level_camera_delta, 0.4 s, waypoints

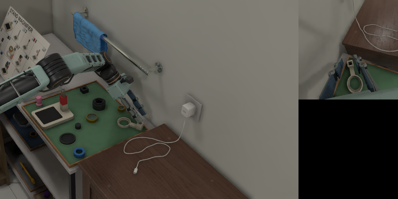R 65 1109 1334, 63 75 -22, -31 -1 -95, 41. Base. Camera 1933, 6 61 79, 100 -9 0

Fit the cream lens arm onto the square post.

R500509501500500500500
